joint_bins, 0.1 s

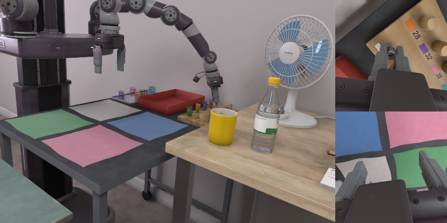R joints -31 21 17 114 0 27 31, 350 -12 245, 0 0 -100, 0 -100 0, 94. L joints 43 71 21 45 0 26 1, 482 583 58, 20 19 -96, 69 -73 0, 15. Torso joints 821. Base. Camera 1158 -701 421, -58 76 -30, 78 62 7

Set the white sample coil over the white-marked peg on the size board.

128 128 128 128 128 128 128 255 128 130 127 126 128 129 128 34 128 128 128 128
